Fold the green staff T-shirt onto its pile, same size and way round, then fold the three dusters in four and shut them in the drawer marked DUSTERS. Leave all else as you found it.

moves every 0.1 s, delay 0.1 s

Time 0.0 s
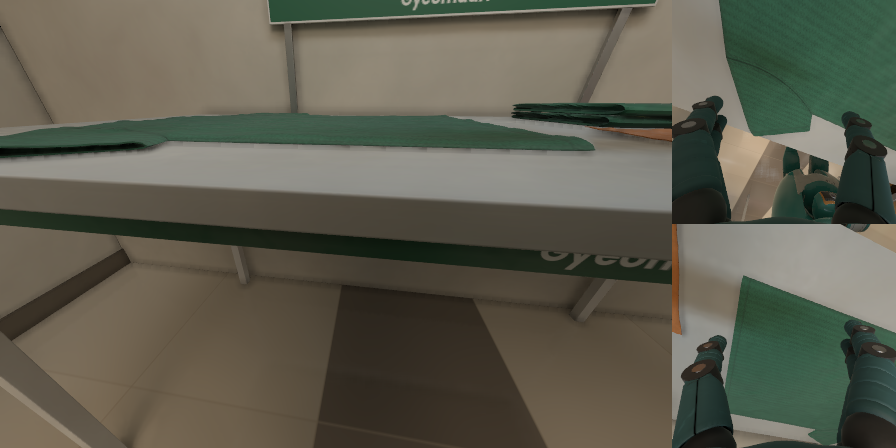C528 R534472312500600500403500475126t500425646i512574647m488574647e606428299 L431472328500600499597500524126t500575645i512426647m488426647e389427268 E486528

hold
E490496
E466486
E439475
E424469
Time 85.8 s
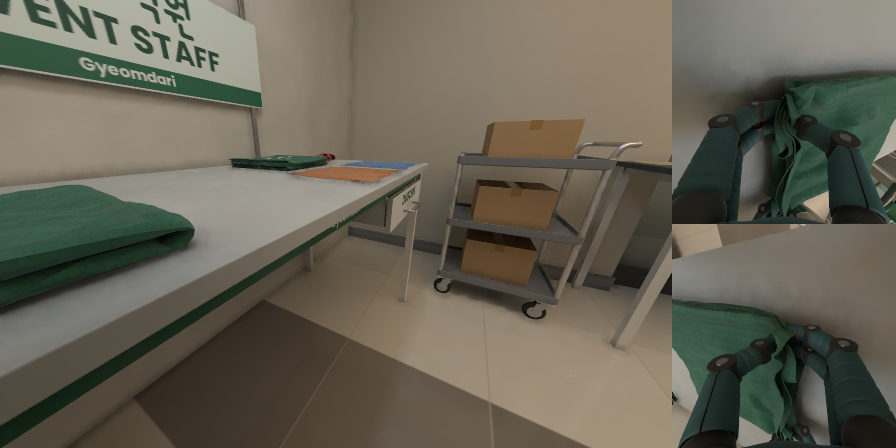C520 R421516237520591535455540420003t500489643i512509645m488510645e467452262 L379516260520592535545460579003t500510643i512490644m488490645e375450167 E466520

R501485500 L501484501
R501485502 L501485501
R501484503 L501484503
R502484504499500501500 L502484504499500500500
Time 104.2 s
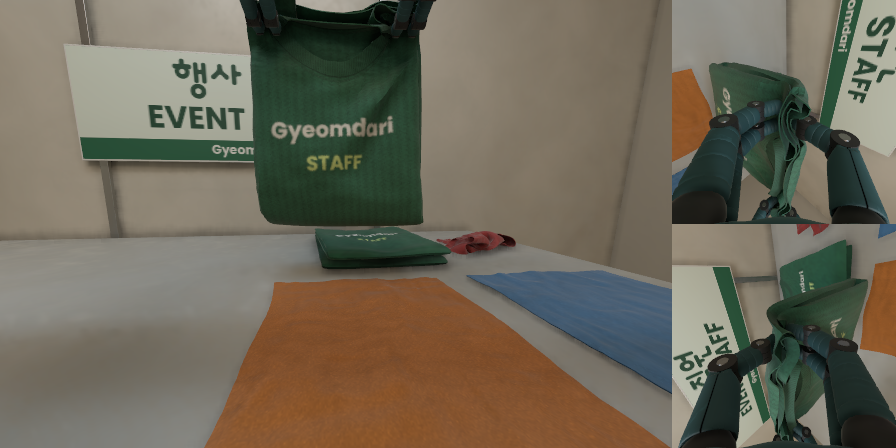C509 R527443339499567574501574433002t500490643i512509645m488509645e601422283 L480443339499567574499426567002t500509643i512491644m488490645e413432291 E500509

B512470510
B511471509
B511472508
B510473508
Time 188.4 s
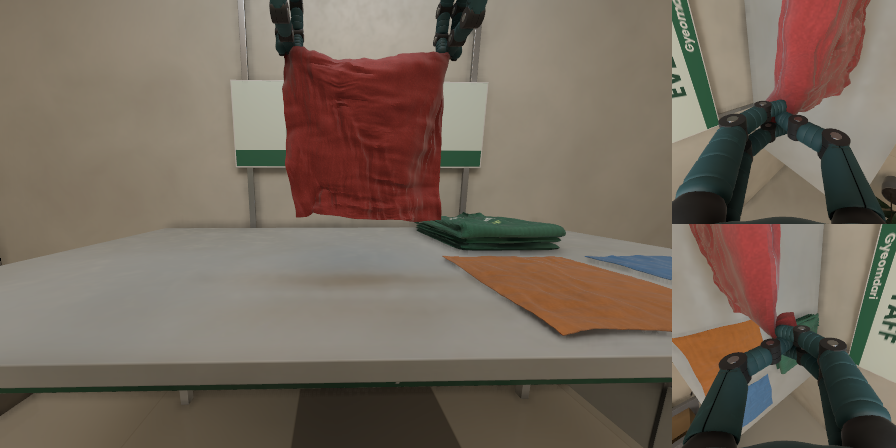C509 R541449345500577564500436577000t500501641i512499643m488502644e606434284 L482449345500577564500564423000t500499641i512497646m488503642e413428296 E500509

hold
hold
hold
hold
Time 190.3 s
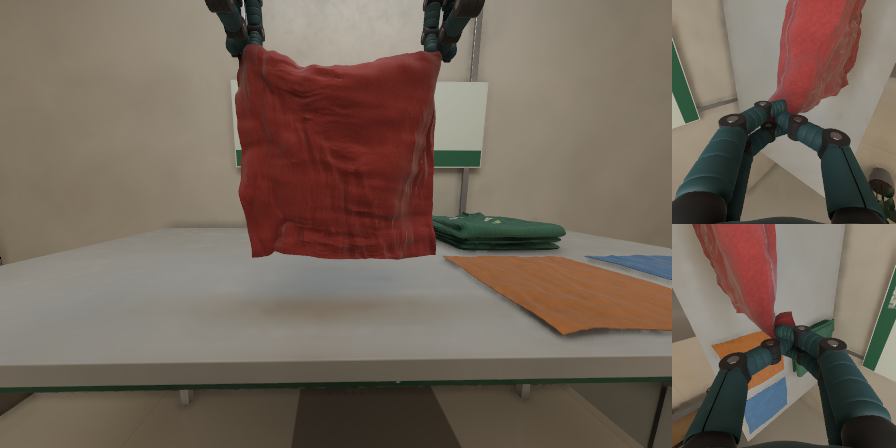C508 R528461318500580560500440580000t500501641i512499643m488502644e600433280 L470461317500580560500560420000t500499641i512497646m488503642e397433284 E500509

R499518475495500500500 L500519476496500500500
R500518477496500500500 L500518478496500500500e499500499
R500517481496500500500 L500516481496500500500e499498498
R500513486 L500512485496500500500
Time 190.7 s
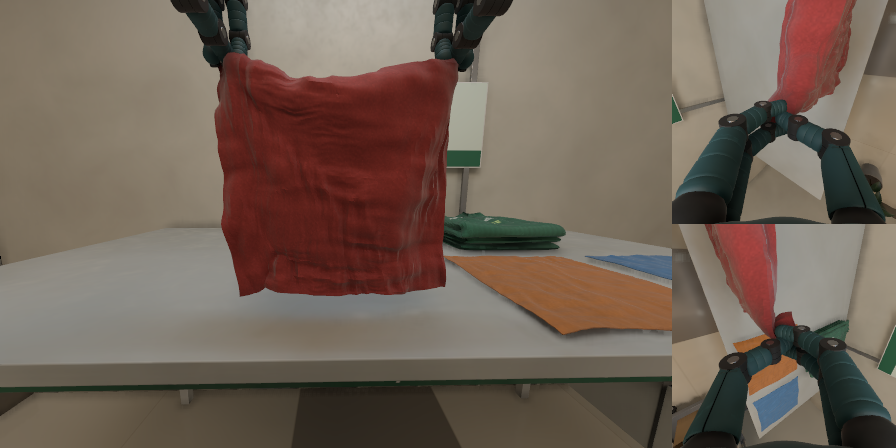C508 R527469307500583556500444583000t500501641i512499643m488502644e601433280 L469469307500583556500556417000t500499641i512497646m488503642e396433283 E500509

R500509490498500500500 L500510490
R500505495498500500500 L500505495
hold
R500500500 L500500500
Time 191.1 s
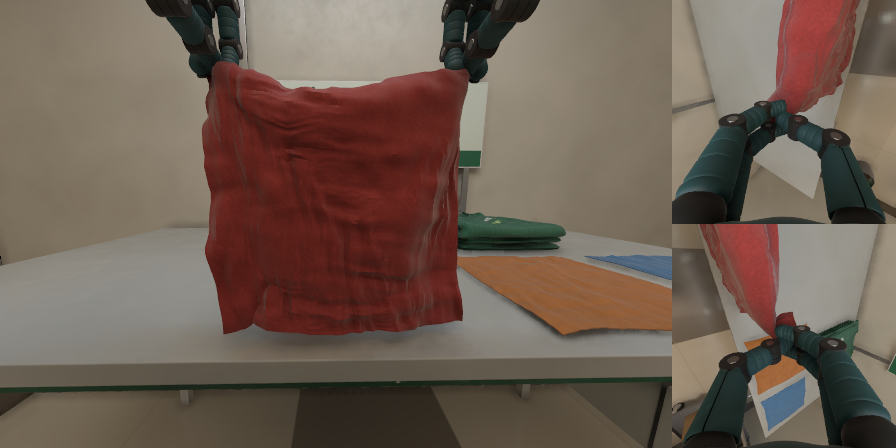C508 R527473304500585553500447585000t500501641i512499643m488502644e601433280 L469473304500585553500553415000t500499641i512497646m488503642e396433283 E500509

hold
hold
hold
hold
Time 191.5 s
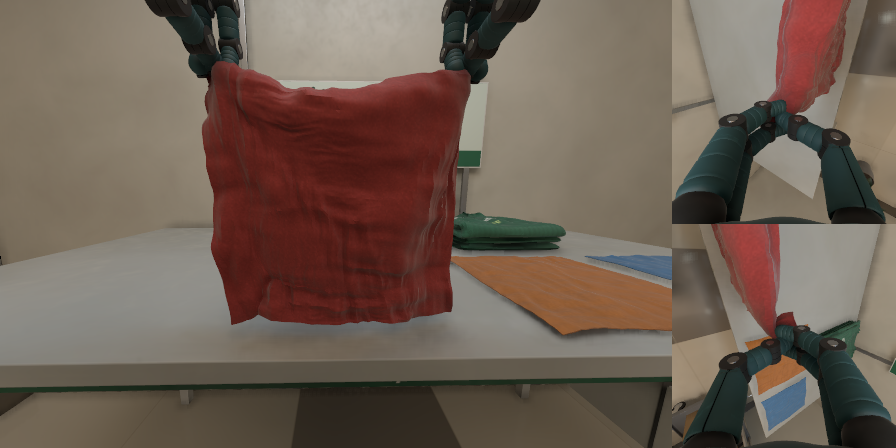C508 R527473304500585553500447585000t500501641i512499643m488502644e601433280 L469473304500585553500553415000t500499641i512497646m488503642e396433283 E500509

hold
hold
hold
hold
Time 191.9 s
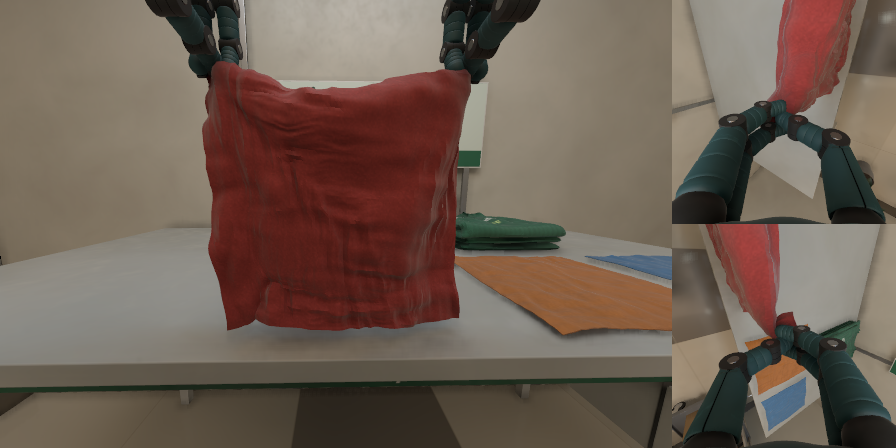C508 R527473304500585553500447585000t500501641i512499643m488502644e601433280 L469473304500585553500553415000t500499641i512497646m488503642e396433283 E500509

hold
R500502502 L500502502
R500505504 L500505504499500500500
R500508506499500500500 L500508506
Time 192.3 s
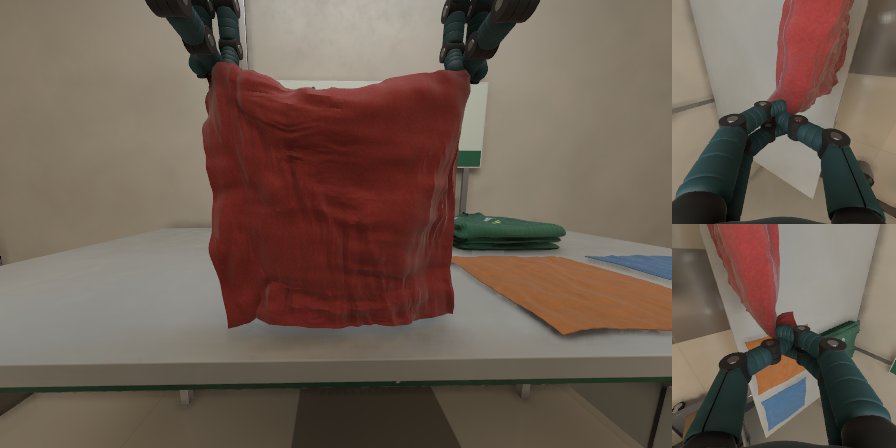C508 R527473304500585553500447585000t500501641i512499643m488502644e601434281 L469473304500585553500553415000t500499641i512497646m488503642e396434284 E500509

R500510507 L500509507499500500500
R500511509499500500500 L500511510498500500500
R500513511498499500500 L500513512498500500500
R500515515497500500500 L500515515498500500500
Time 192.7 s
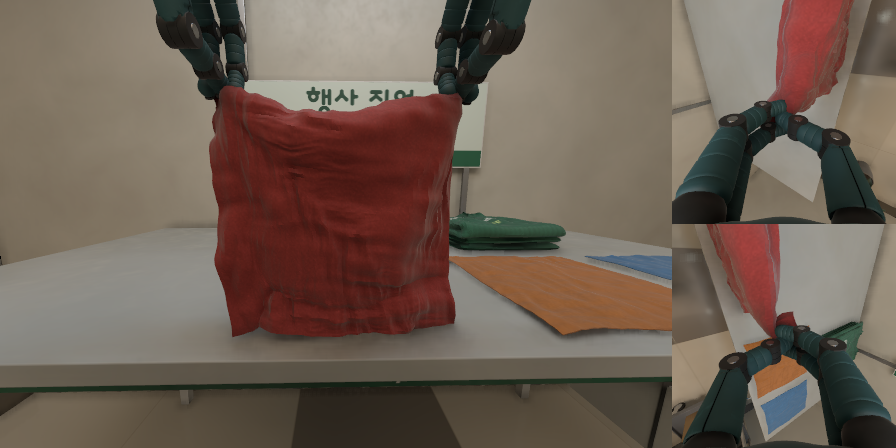C508 R527478308500586551500449586000t500501641i512499643m488502644e602437282 L469478308500586551500551414000t500499641i512497646m488503642e396437285 E500509

R500515518497500500500 L500515517497500500500
R500515519496500500500 L500516519496500500500
R500515520496500500500 L500515520496500500500
R500515522496500500500 L500514522496500500500
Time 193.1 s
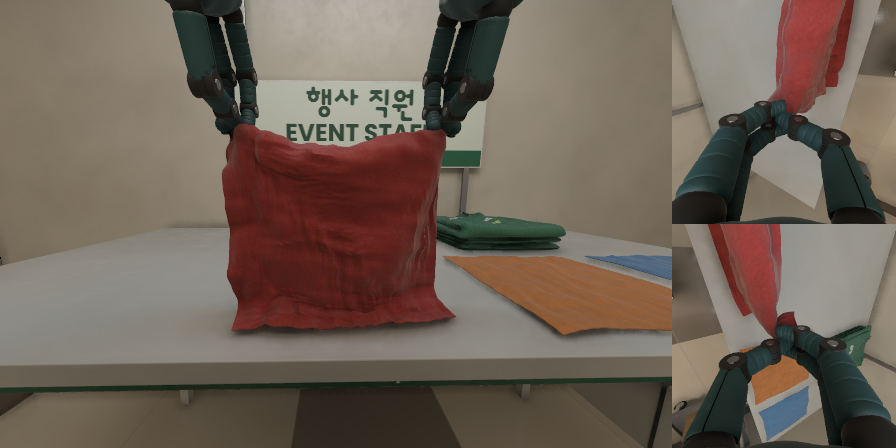C508 R527484315500589546500454589000t500501641i512499643m488502644e601442285 L469485315500589546500546411000t500499641i512497646m488503642e396443288 E500509

R500514523496500500500 L500514523495500500500
R500514523496500501500 L500514523495500500500
R500514523495500500500 L500514523496500500500
R500514522495500500500e495506506 L500514522496500500500e503507504
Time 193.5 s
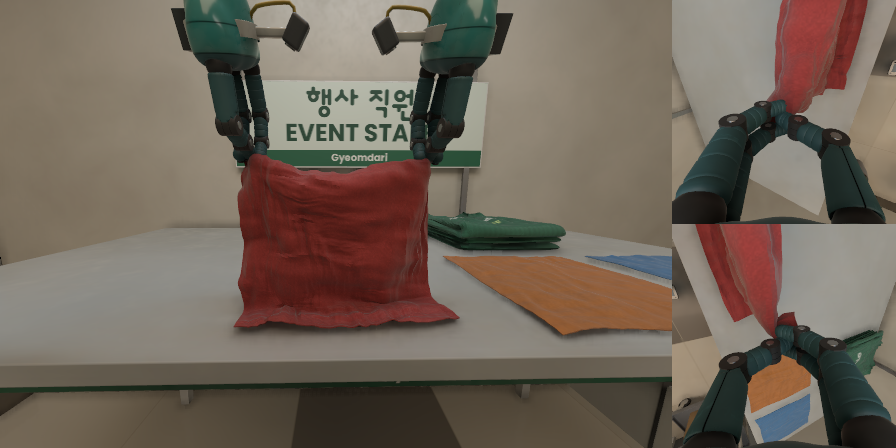C508 R527491325500592540500460592000t500501641i512499643m488502644e600447288 L469491325500592540500540408000t500499641i512497646m488503642e397447290 E500509

R499514522496500500500 L499514522496500500500t500485491
R500514521496500500500 L499514522496500500500
R500515521496500500500 L500515522496500500500i500518490
R500516521496500500500 L500516521496500500500
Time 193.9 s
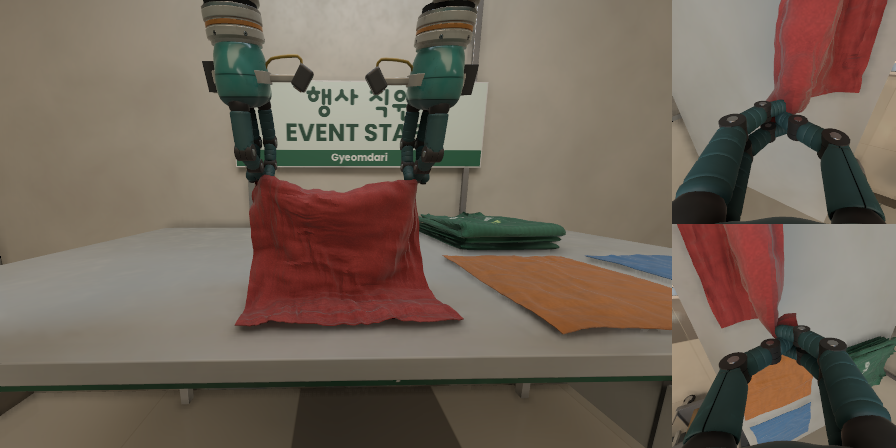C508 R527497334500594533500467594000t500501641i512499643m488502644e597450291 L469497334500594534500534406000t500499641i512496646m488503642e399451293 E500509

R500516521496500500500 L500516520496500500500m500510495
R500517520496500500500 L500516520495500500500
R500517520496500500500 L500516520495500500500
R500516520496500500500 L500516520496500499500
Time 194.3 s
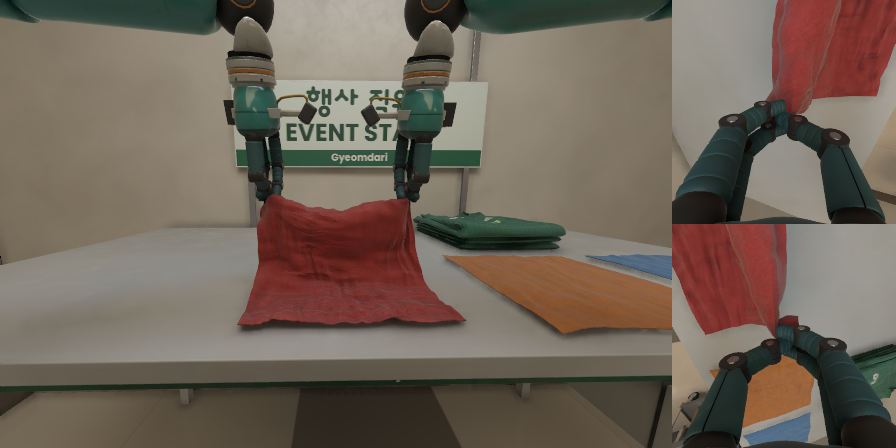C508 R527504343500596527500473596000t500501641i512499643m488502644e593455294 L469504343500596527500527404000t500499641i512496646m488503642e403455296 E500509

R500515519496500500500 L500515519497500499500
R500514516496500500500 L500514516497500500500
R500513514497500500500 L500513514497500501500
R500511512498500500500 L500510512497500500500
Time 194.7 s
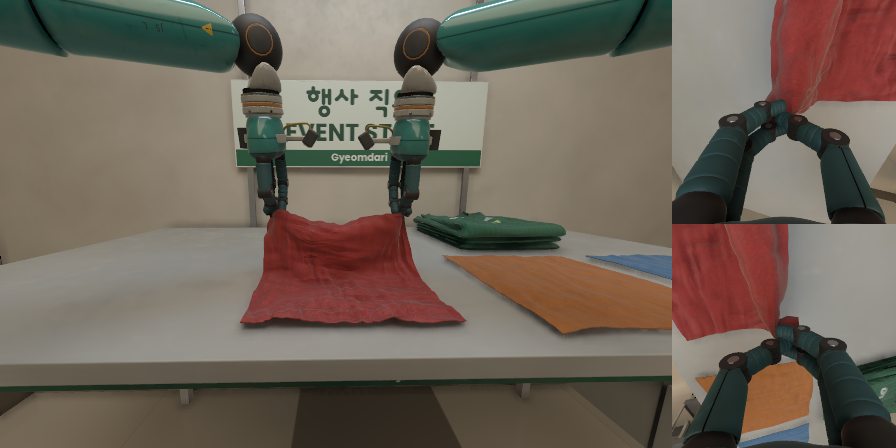C508 R527510351500598521500479598000t500501641i512499643m488502644e589459297 L469511351500598521500521402000t500499641i512496646m488503642e407459299 E500509

R500509510498500500500 L500508510498500500500
R500506507 L500507508499500500500
R500505505499500500500 L500505506499500500500
hold
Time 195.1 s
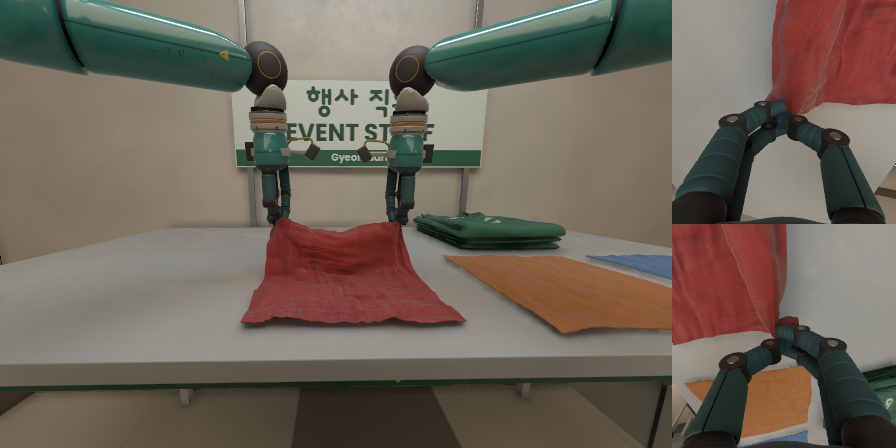C508 R527514355500598518500482598000t500501641i512499643m488502644e586461299 L469514355500598518500518402000t500499641i512496646m488503642e410461300 E500509

R500501501
hold
hold
hold
R500499497 L500500497
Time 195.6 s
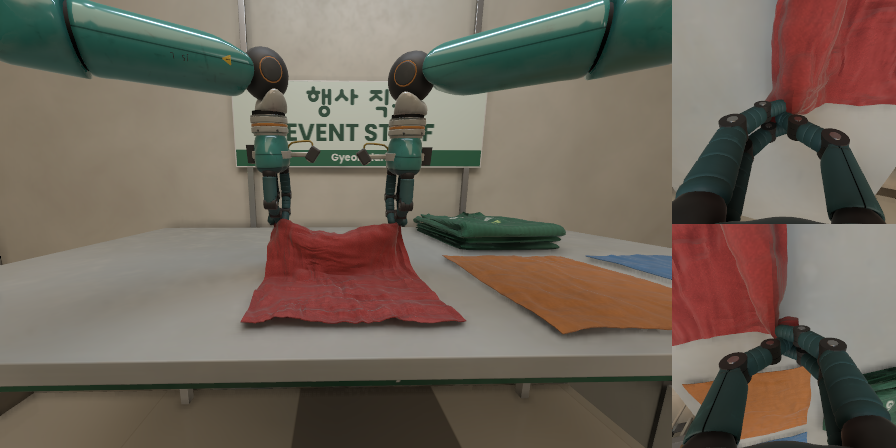C508 R527514355500598518499482598000t500501641i512499643m488502644e586461299 L469514355500598518500518402000t500499641i512496646m488503642e410461300 E500509

R501498493501500500500e504495498 L500499493501500500500
R501497489502500500500 L500498489502500500500
R501497486502500500500 L500497486502500500500
R501499482502500500500 L500498482502500500500
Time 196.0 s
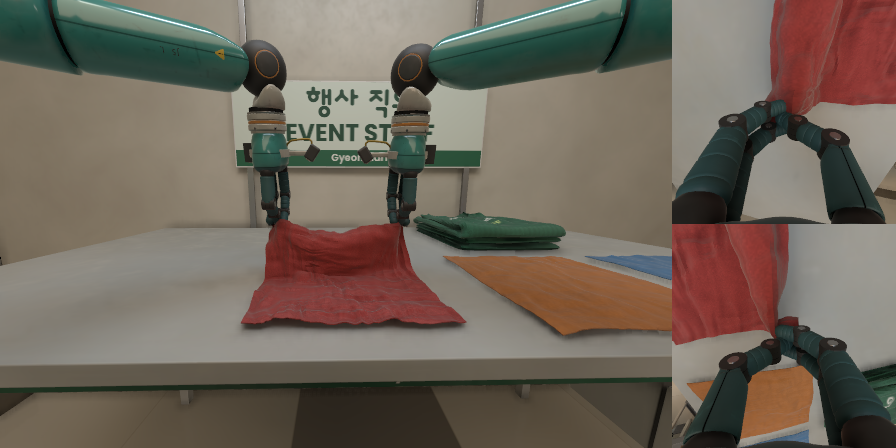C508 R527514351500598520499480598000t500501641i512499643m488502644e589460297 L469514351500598520500520402000t500499641i512496646m488503642e407460299 E500509

R501499480503500500500 L500499480503500500500
R500499477504500500500 L500500478504500500500
R500500476504500500500 L500500476504500500500
R501504476504500500500 L500503475504500500500
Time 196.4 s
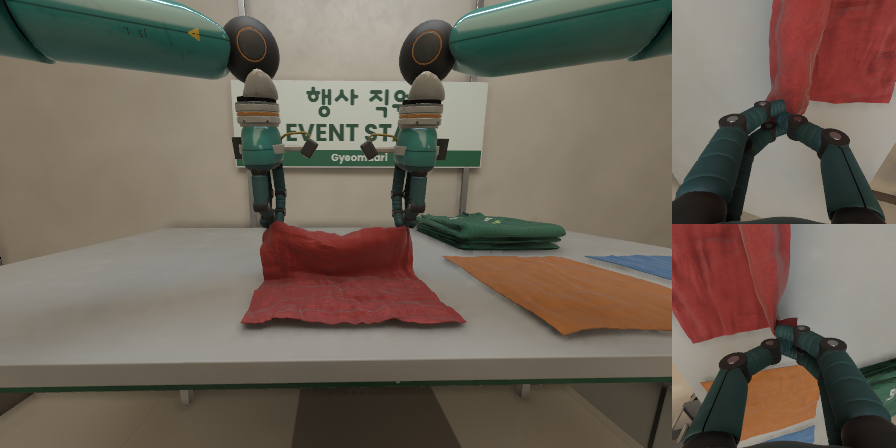C508 R528514340500596526499474596000t500501641i512499643m488502644e595459294 L469514340500596526500526404000t500499641i512496646m488503642e401460296 E500509

R500507476505500500500 L500506476505500500500e490498494
R500508477505500500500 L501509477505500500500e492498495
R500510478505500501500e509500494 L501510478505500500500
R500513479505500500500e509501495 L500513479505500500500
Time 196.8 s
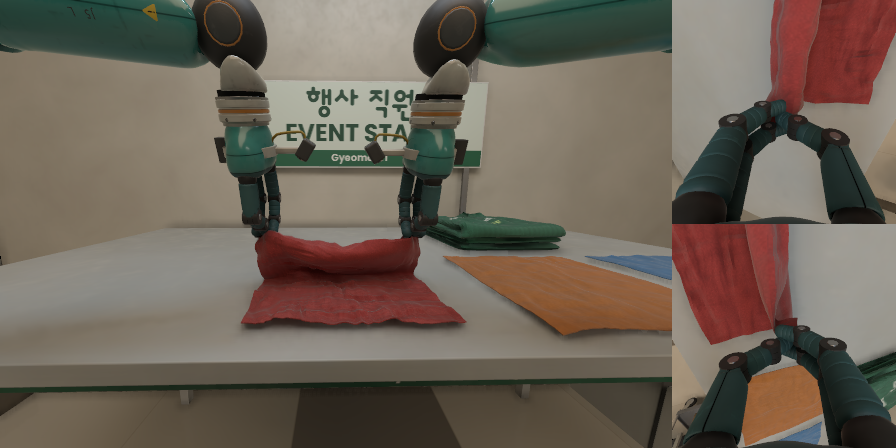C508 R528517331500594533500467594000t500501641i512499643m488502644e600459291 L470517331500594533500533406000t500499641i512496646m488503642e397459294 E500509

R500514481505500500500 L500514481505500500500
R500517482504500500500 L500517482504500500500
R500518484504500500500 L500518484504500500500
R500519486504500500500 L500519486504500500500
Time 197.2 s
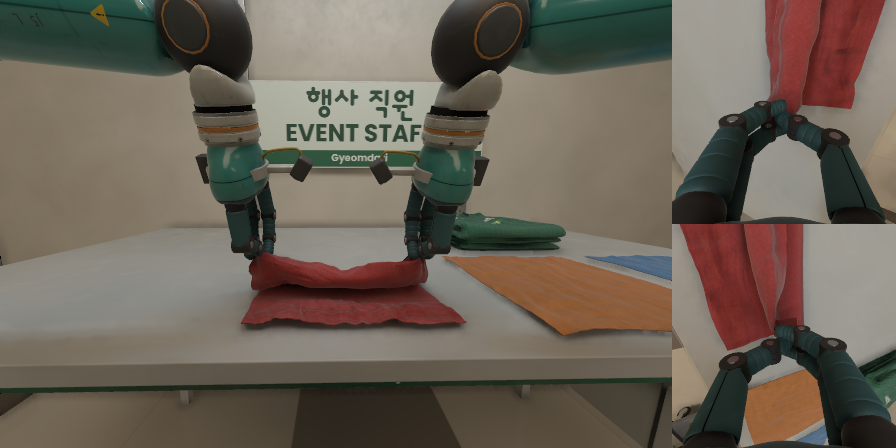C508 R528524324500592540500460592000t500501641i512499643m488502644e602462290 L469524324500592540500540408000t500499641i512496646m488503642e396463293 E500509

R500518488503500500500 L500519488503500500500
R500517491502500500500 L500517491502500500500
R500514493502500500500 L500514493
R500511495 L500511495501500500500
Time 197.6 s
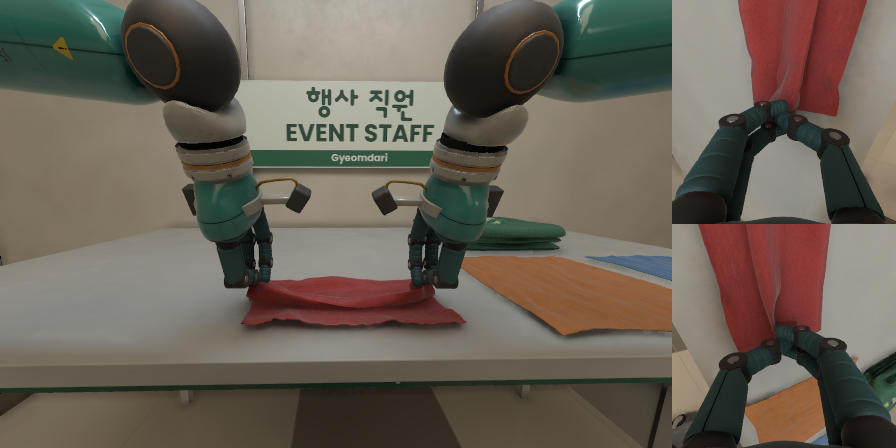C508 R528531320500590543500457590000t500501641i512499643m488502644e602467290 L469531320500590543500543410000t500499641i512496646m488503642e396467293 E500509

R500508497 L500508497
L500504499
hold
R500500500
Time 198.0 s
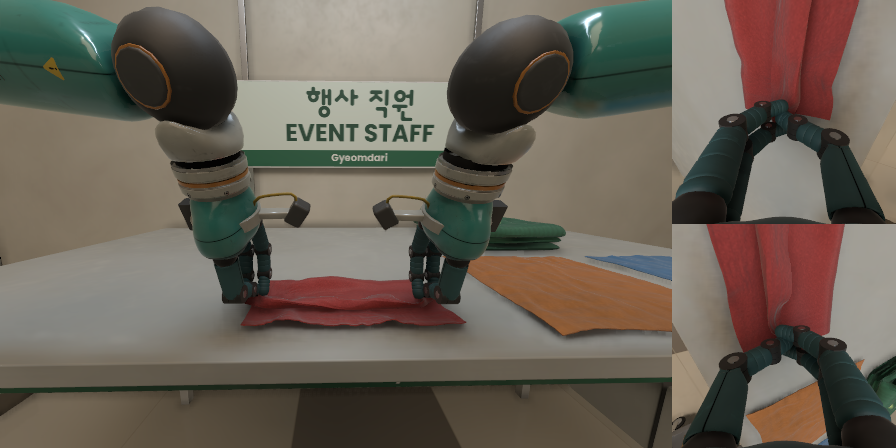C508 R528533319500590544500456590000t500501641i512499643m488502644e602469291 L469533319500590544500544410000t500499641i512496646m488503642e396469294 E500509

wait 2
L500499501
R500499501499500500500 L500499502499500500500
R500497502497500500500t500509495i500494496m500490495 L501498504497500500500t500491495i500512493m500504498
R500496503496500500500t500497501i500504501m500500499 L501497505496500500500t500503501i500502498m500494502
R501497503496500500500t500485504i500514503m500510502 L501497505496500500500t500515504i500490500m500483504
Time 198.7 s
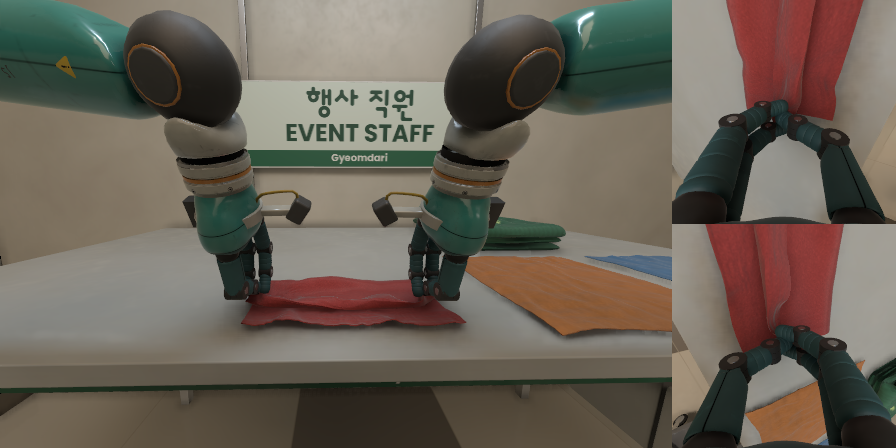C508 R528532319500591540500460591000t500500642i512501644m488503645e602468291 L470533320500591540500540409000t500499641i512496646m488502643e396468294 E500509

R501498503495500500500t500488504i500510503m500507502 L500497506495500500500t500513505i500493501m500488504
R501498504495500500500t500484504i500514503m500512502 L500497507494500500500t500520505i500486502m500482504
R500498504494500500500t500493502i500506501m500505501e498494501 L501498507494500500500t500511504i500495501m500488504
R501498504493500500500t500491500i500509500m500509500 L501499506494500500500t500511501i500490500m500488501
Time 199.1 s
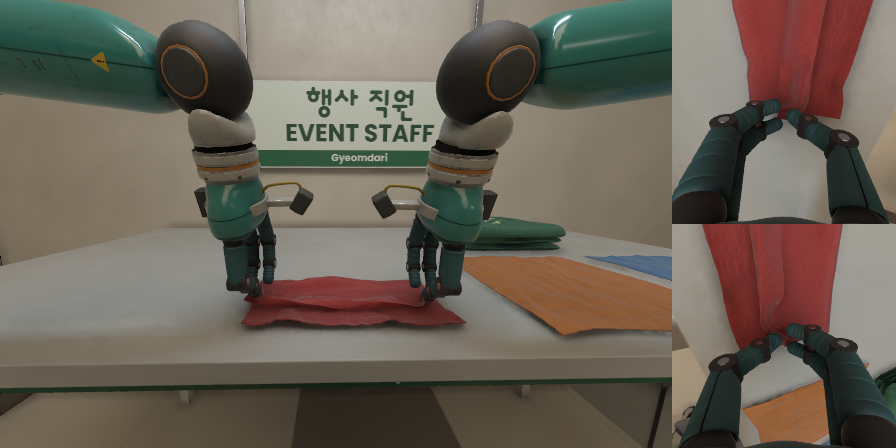C508 R528532321500594533500467594011t500485645i512513647m488514647e601466291 L470532323500594533500533406013t500516646i512485647m488487646e397467294 E500509

R501499504492500500500t500497500i500504500m500503500 L501499506493500500500t500502500i500497500m500496500
R500500504492500500500t500493500i500508500m500508500 L501499506491500500500t500508500i500491500m500491500
R500500504491500500500t500496500i500504500m500504500 L501501505490500500500t500503500i500497500m500496500
R501501504490500500500t500493500i500507500m500507500 L501501505490500500500t500508500i500492500m500491500
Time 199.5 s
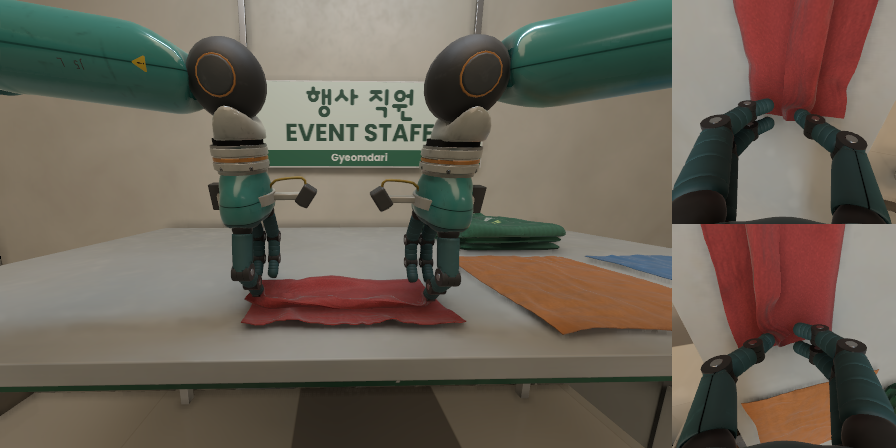C508 R528531322500598521500479598024t500479645i512520647m488520647e600465291 L470531325500598520500520402027t500522646i512479647m488479647e398467295 E500509

R501501504490500500500t500497500i500503500m500503500 L501501505490500500500t500503500i500497500m500497500
R501502504491500500500t500494500i500506500m500506500 L501502505491500500500t500507500i500493500m500493500
R501502503492500500500t500496500i500504500m500504500 L501502504493500500500t500503500i500497500m500497500
R501502502494500500500t500496500i500504500m500504500 L501502503495500500500t500505500i500495500m500495500
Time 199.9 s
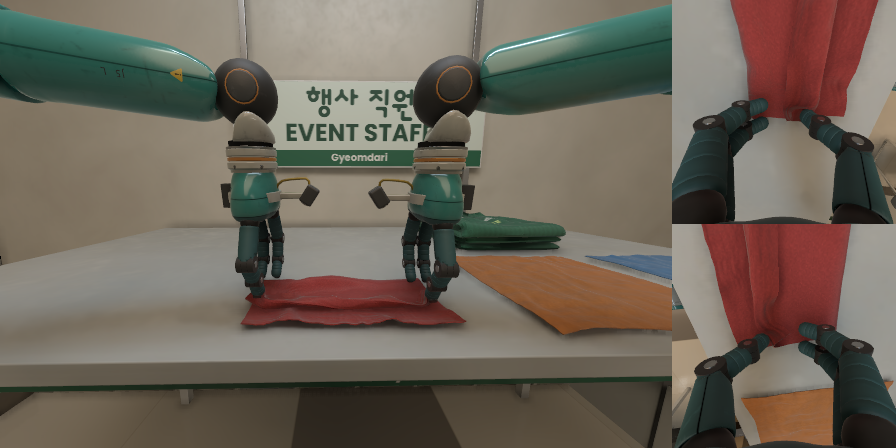C508 R529532323500600507500493600036t500473645i512526647m488526647e598466293 L471532326500600507500507400039t500529646i512473647m488473647e401468297 E500509

R500501502496500500500 L501501502496500500500
R500501501
hold
Lm500499500
